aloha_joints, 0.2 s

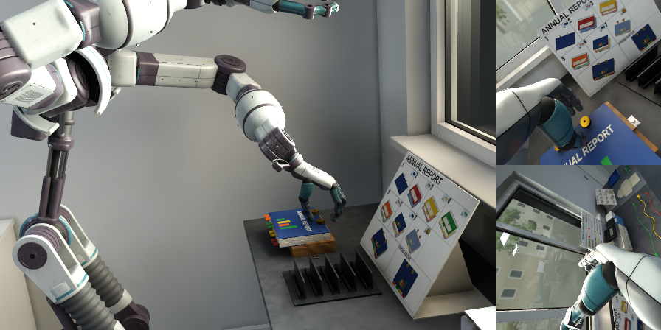R joints 33 102 10 133 -133 66 1, 627 -440 737, 95 30 -1, 27 -87 -41, 119, tips 21 -14 152, 30 130 154, 6 130 155. L joints 97 28 -109 103 34 -62 88, 690 -29 81, 0 0 -100, -99 16 0, 48, tips 18 -24 153, 34 -92 154, 9 -93 154. Torso joints 515. Base. Camera 395 -1631 740, 5 96 -28, 99 -9 -10
[1.685, 0.490, -1.898, 1.802, 0.586, -1.082, 1.533, 0.40, 0.018, -0.024, 0.153, 0.034, -0.092, 0.154, 0.009, -0.093, 0.154, 0.578, 1.773, 0.175, 2.320, -2.321, 1.154, 0.018, 1.00, 0.021, -0.014, 0.152, 0.030, 0.130, 0.154, 0.006, 0.130, 0.155, 0.515, 0.000, 0.000, 0.000]

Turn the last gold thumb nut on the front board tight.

[1.683, 0.496, -1.898, 1.815, 0.581, -1.090, 1.537, 0.41, 0.020, -0.024, 0.153, 0.034, -0.092, 0.154, 0.009, -0.093, 0.154, 0.575, 1.774, 0.176, 2.320, -2.321, 1.153, 0.019, 1.00, 0.021, -0.014, 0.152, 0.030, 0.130, 0.154, 0.006, 0.130, 0.155, 0.516, 0.000, 0.000, 0.000]
